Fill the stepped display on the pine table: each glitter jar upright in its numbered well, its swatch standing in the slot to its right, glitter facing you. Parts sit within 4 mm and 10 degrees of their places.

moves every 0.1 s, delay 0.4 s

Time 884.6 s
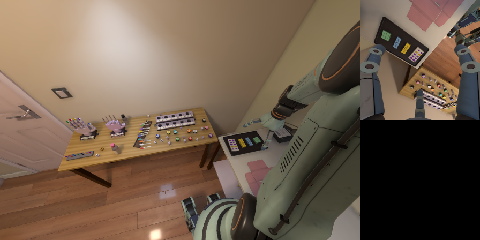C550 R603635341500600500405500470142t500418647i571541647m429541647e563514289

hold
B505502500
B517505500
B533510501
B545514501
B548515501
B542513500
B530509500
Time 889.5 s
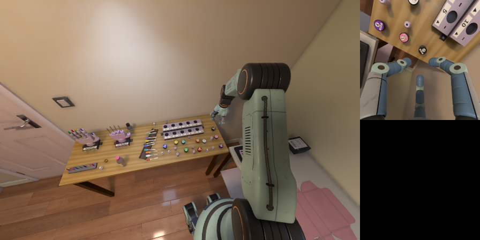C550 R564668391500600500479500598042t500471647i525514646m475514647e554548327

R496524501
R497519501
R498513501
hold
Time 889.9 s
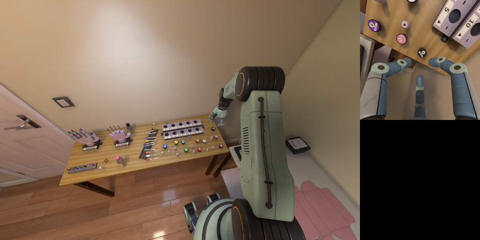C550 R563676391500600500479501598042t500471647i525514646m475514647e553554330

hold
hold
hold
R500505500
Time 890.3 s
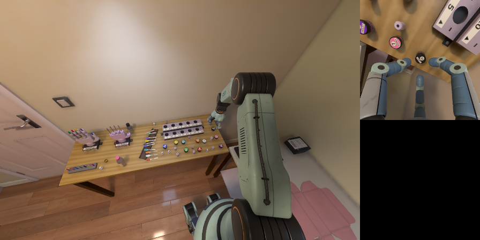C550 R561683391500600500479500598042t500471647i525514646m475514647e553558332

R501509500
R501515501
R501518501
R500519501
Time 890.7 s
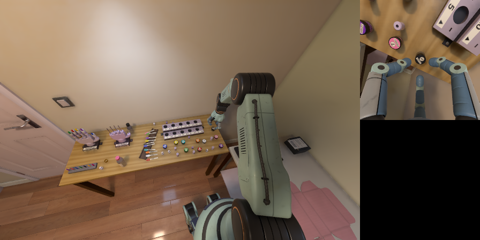C550 R561684392500600500479500598042t500471647i525514646m475514647e553558333

R500516501
R500512500
R500507500
R500504500
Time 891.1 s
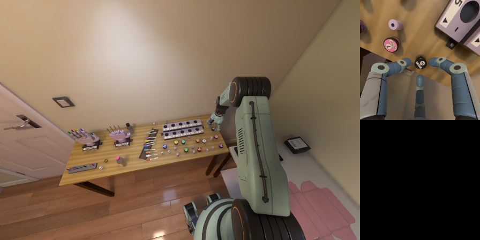C550 R562691392500600500479500598042t500471647i525514646m475514647e554563335

hold
R500500500
Rt500505500i496498500m505498500
hold
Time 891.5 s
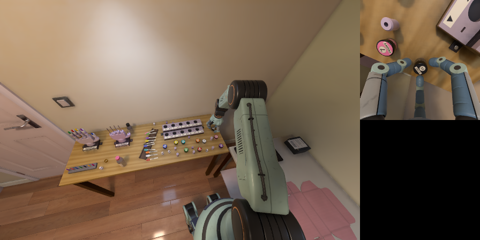C550 R562695392500600500479501598042t500471647i525514646m475514647e554566336

Rt500505500i496498500m505497500
Rt500505500i496498500m505497500
Rt500505500i496498500m504497500
Rt500505500i496498500m505497500
Rt500501500i500499500m501499500
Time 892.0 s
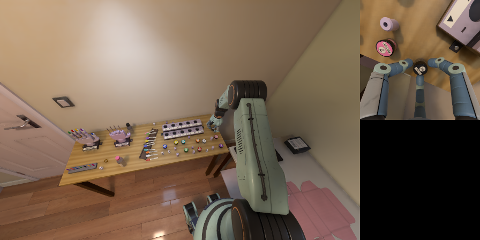C550 R562695392500600500479500598033t500476647i522513646m479512647e554566336

Rt500503498i496497498m505497497
Rt500507497i491495496m509495495
Rt500509496i488494495m512493494
Ri489494495m510494495
hold
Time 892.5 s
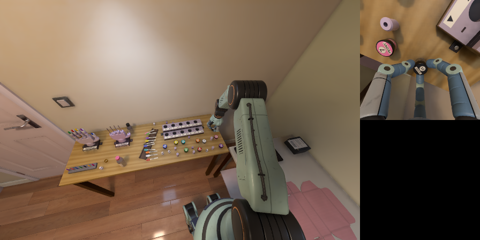C550 R562695392500600500479500598027t500479647i520512647m482511647e554566336

hold
R500496500
R499490500
R495483502501500500500
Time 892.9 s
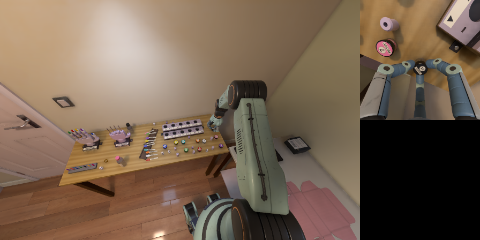C550 R562695392500600500479500598025t500480646i519511646m483510646e554566336

R491477503
R485473505502500501500
R479473508503500501500
R474476509503500501500
R472479510503500501500
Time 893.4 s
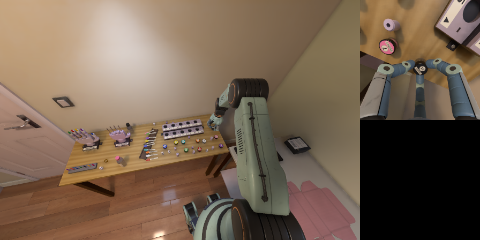C550 R560690392500600501479499598025t500480646i519511646m483510646e552561334

R470481512504500501500
R469485512504500501500
R467491512504500501500
R467498512503500501500
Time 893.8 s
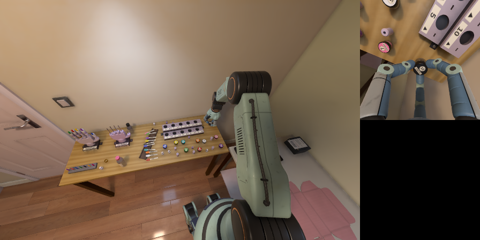C550 R551679396499600505479495598025t500480646i519511646m483510646e547554331

R470505511503500501500
R475510510503500501500
R484510507
R491509503
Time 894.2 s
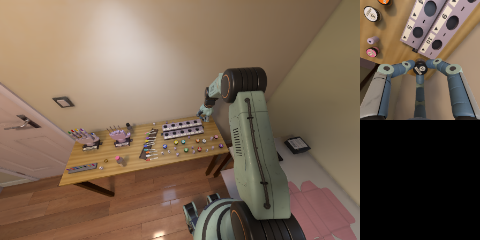C550 R537673401498599511479489597025t500480646i519511646m483510646e540553330

R496505501
hold
hold
hold
